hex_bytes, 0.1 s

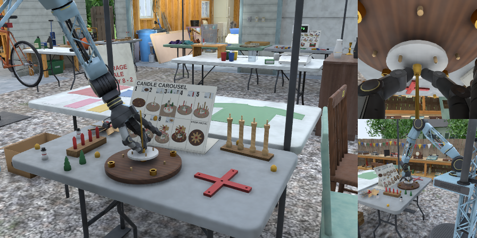R -154 491 1214, 50 85 -18, 39 -3 92, 11, tips 0 -19 176, 30 108 170, 0 16 178, -30 108 170. Base. Camera 578, 0 30 95, 100 1 0

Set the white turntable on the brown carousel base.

81D7FF82E800800800FFF800800800800800800800800800800800800800800800
